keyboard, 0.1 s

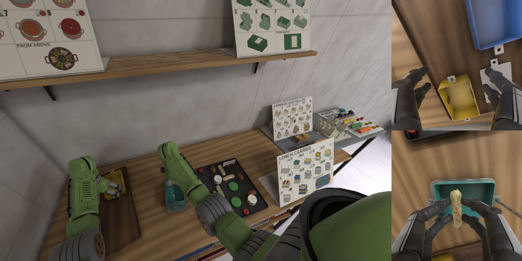R -121 737 435, 0 100 0, 17 0 -98, 15, tips 18 -16 146, 18 15 146, -18 15 146, -18 -16 146. L -451 738 349, 0 100 0, -98 0 -17, 106, tips 18 62 147, 18 -61 147, -18 -61 147, -18 61 147. Base. Camera 1689, 0 65 76, 100 0 0

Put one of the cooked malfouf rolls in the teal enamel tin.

R> f3 x15 L> x1
